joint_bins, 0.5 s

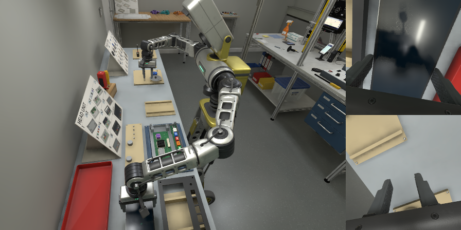R joints 79 68 -75 118 -91 97 -30, 380 -290 1032, 0 0 -100, 98 -19 0, 40. L joints 82 66 -96 62 93 -76 -94, 466 532 931, 0 1 -100, 100 2 1, 100. Torso joints 473. Base. Camera 427 850 1645, -16 -75 -64, -99 16 5

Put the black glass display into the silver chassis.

128 128 128 128 128 128 128 92 149 152 117 233 114 119 210 207 128 128 128 128
